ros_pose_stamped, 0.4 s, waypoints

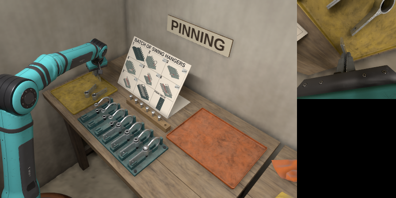R 654 534 71, 0 37 -93, -100 2 0, 4. Base. Camera 258 -609 900, 42 62 -66, 83 -56 0
pose: {position: {x: 0.6540, y: 0.5343, z: 0.0714}, orientation: {x: -0.688, y: 0.700, z: 0.134, w: 0.135}}
gripper: {position: 0.0045}
base: {forward: 0.0000, left: 0.0000, turn_left: 0.000}

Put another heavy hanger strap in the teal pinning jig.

pose: {position: {x: 0.6015, y: 0.4140, z: 0.1338}, orientation: {x: -0.578, y: 0.799, z: 0.102, w: 0.129}}
gripper: {position: 0.0000}
